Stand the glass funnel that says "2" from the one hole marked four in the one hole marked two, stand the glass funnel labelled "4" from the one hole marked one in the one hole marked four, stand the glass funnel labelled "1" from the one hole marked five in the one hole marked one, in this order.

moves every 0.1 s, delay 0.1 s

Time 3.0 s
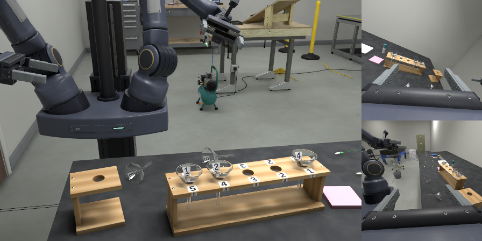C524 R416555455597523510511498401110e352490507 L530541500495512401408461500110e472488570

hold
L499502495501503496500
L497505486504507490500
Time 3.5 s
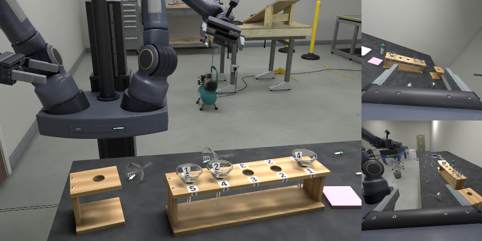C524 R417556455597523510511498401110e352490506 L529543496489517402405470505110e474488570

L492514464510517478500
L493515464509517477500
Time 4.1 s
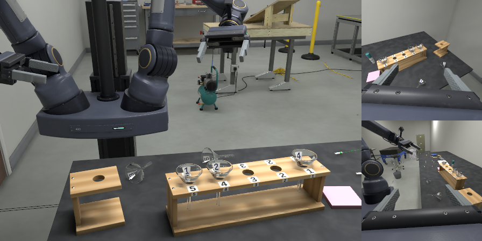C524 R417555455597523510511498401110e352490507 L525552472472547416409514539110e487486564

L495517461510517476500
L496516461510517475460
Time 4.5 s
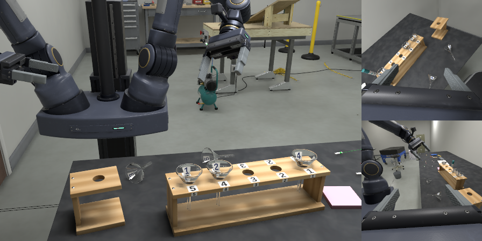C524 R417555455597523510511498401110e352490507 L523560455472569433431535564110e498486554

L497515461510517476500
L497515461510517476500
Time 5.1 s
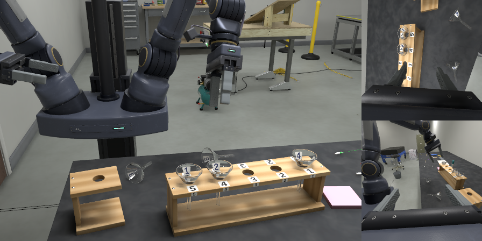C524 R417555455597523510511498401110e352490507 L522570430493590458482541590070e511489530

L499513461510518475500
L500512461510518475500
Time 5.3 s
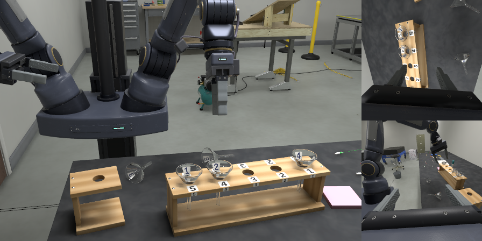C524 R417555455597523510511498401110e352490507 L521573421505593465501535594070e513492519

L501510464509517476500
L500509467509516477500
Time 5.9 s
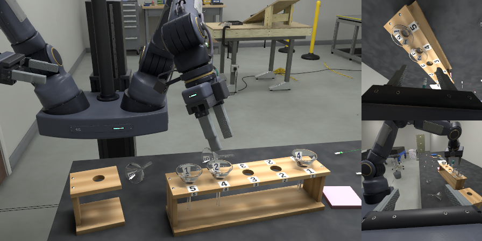C524 R417555455597523510511498401110e352490507 L521579400537589475543507590070e505502492

L500502491503505492500
hold
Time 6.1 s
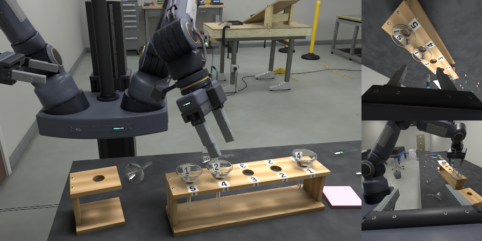C524 R416555455597523510511498401110e352490507 L521580397543587476548501588070e502505487

L501499501
hold
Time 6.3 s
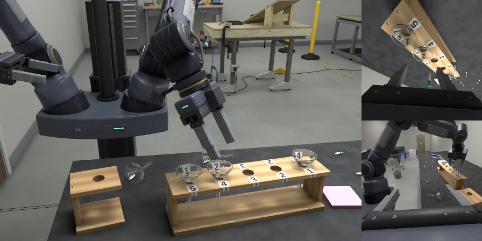C524 R416555455597523510511498401110e352490507 L521580397544586476548499588070e501505486

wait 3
L500499502
hold
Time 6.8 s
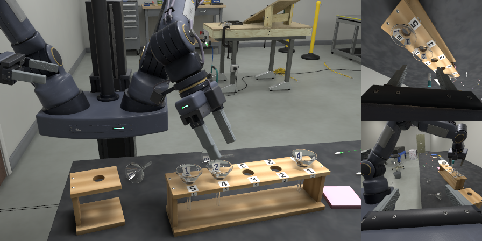C524 R416555455597523510511498401110e352490507 L521580397544586476548500588070e501505486

hold
L500501502
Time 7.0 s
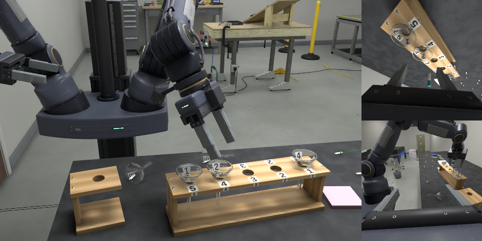C524 R417555455597523510511498401110e352490507 L522580397544586476548500588070e501505486

L499510502
L498519502500501500500
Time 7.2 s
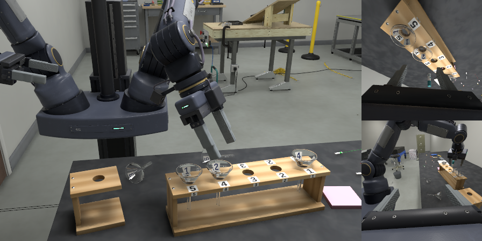C524 R417555455597523510511498401110e352490507 L521580397544586476548500588070e501505486

L498523501
L499522501
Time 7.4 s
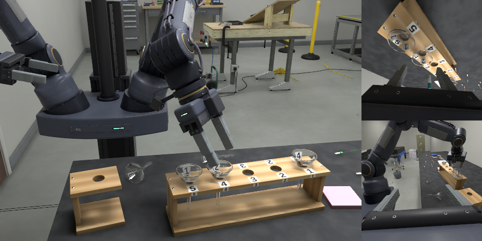C524 R416555455597523510511498401110e352490507 L521585397544587476549500587070e501506485

L500517501
L500512501
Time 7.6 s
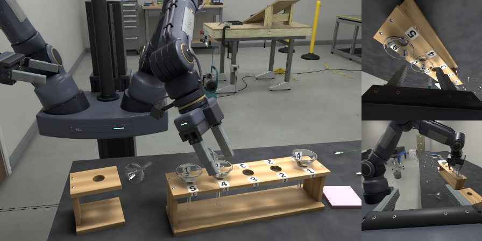C524 R417555455597523510511498401110e352490507 L521590397544587476549500587070e501507484

L500506501
hold
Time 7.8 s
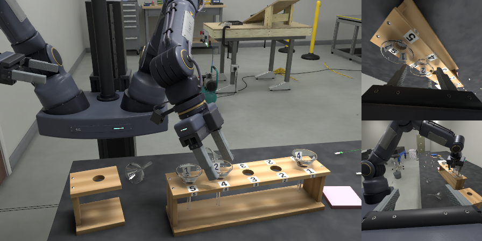C524 R417555455597523510511498401110e352490507 L521592397544587476549500587070e501508483

hold
L499499501499500500479
hold
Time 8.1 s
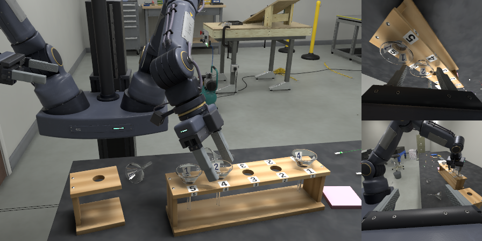C524 R416555455597523510511498401110e352490507 L521592397544587476549500587070e501508482

L500499501
hold
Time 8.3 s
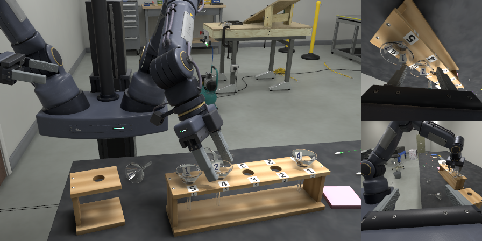C524 R416555455597523510511498401110e352490507 L521593397544586475549500587070e501508483

hold
hold
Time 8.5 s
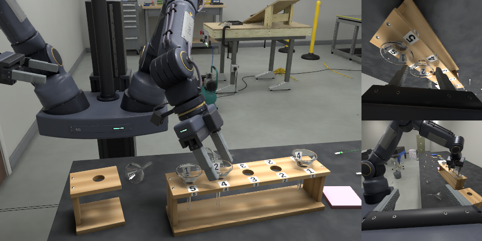C524 R416555455597523510511498401110e352490507 L521592397544586475549500587059e501508483

hold
hold
L500499501500500500494
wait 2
L500490501
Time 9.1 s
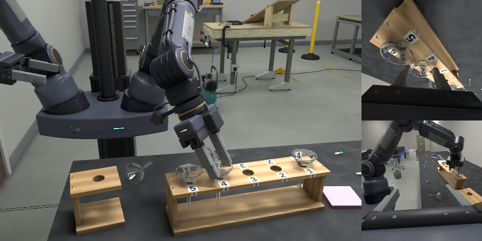C524 R416555455597523510511498401110e352490507 L521592397544586475549500587054e501508483

L500479501
L499468501
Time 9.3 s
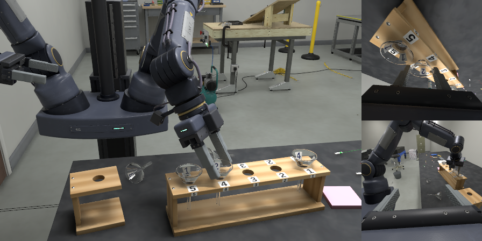C524 R417555455597523510511498401110e352490507 L521591397544586475549500587054e501508483

L500462502
L501455501
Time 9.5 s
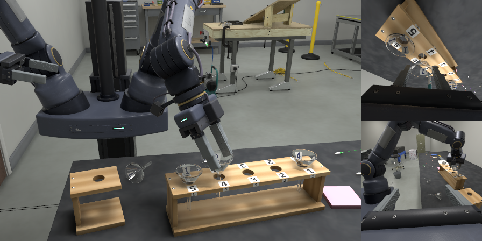C524 R417555455597523510511498401110e352490507 L521585397544586475549500587054e501506485

L502456502e503494508
L510464503
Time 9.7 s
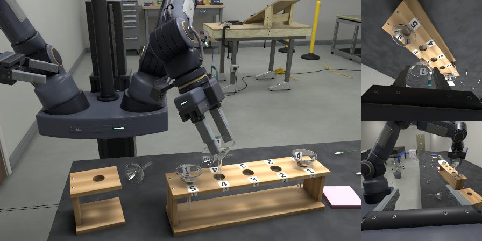C524 R416555455597523510511498401110e352490507 L521576397544586475549500587054e501504487

L521475506
L533486509
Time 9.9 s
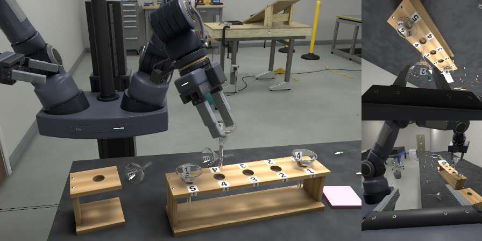C524 R416555455597523510511498401110e352490507 L522568398544586475549500587054e502503489

L541494511
L545498512
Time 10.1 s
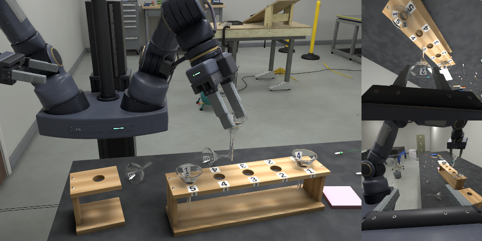C524 R416555455597523510511498401110e352490507 L529565399544586475549500587054e504502491

L541499511
L535501510
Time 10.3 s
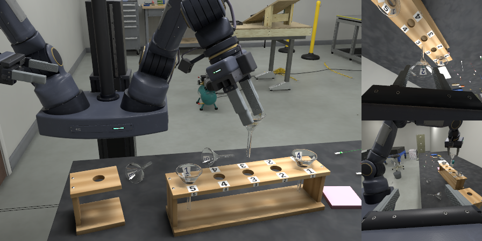C524 R417555455597523510511498401110e352490507 L538564401544586475549500587054e508502494

L529504508
L521508506
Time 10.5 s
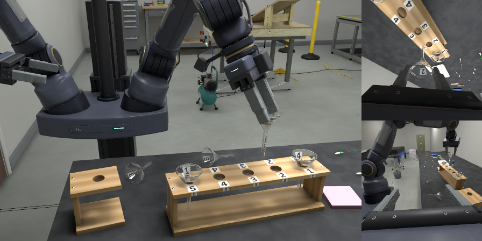C524 R417555455597523510511498401110e352490507 L546565403544586475549500587054e510502495

L514509505
L507506503
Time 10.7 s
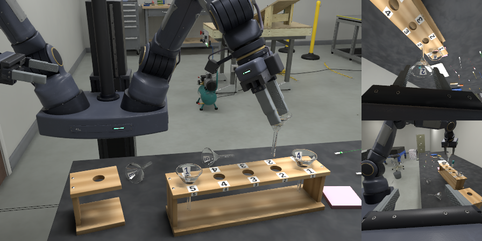C524 R417555455597523510511498401110e352490507 L551566404544586475549500587054e512503495

hold
hold
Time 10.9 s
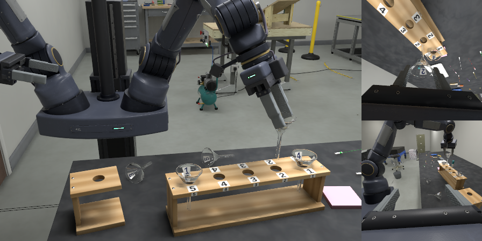C524 R417555455597523510511498401110e352490507 L553568405544586475549500587054e513503496

hold
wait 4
L499508501
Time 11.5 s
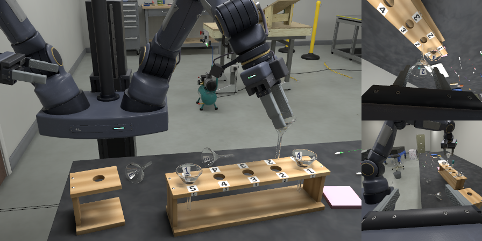C524 R417555455597523510511498401110e352490507 L553568405544586475549500587054e513503495

L498519502
L499528502
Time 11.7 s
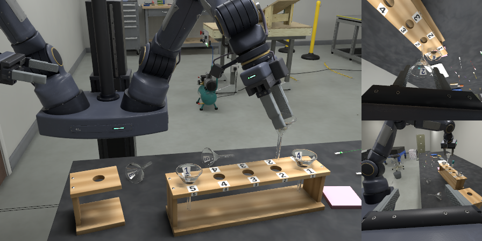C524 R417555455597523510511498401110e352490507 L553569405544586475549500587054e513503495

L500532501
L500531501
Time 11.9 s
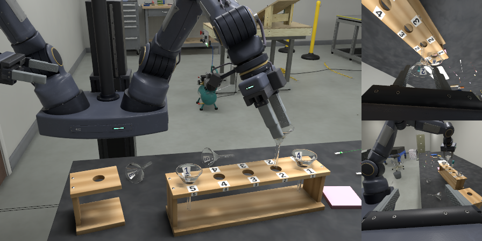C524 R417555455597523510511498401110e352490507 L552575405544586475549500587054e513504494

L500529501
L500523502
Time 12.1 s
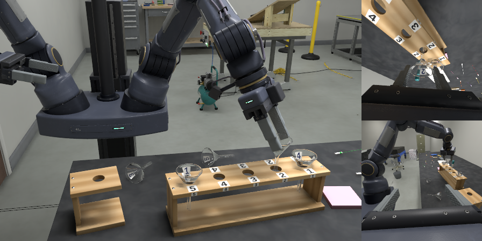C524 R417555455597523510511498401110e352490507 L553582405544586475549500587054e513506492

L499519501
L499514501
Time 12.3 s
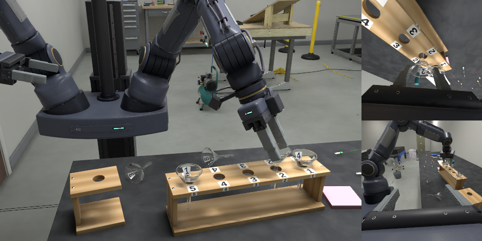C524 R417555455597523510511498401110e352490507 L553588405544586475549500587054e514507491

L499509501
L500504501
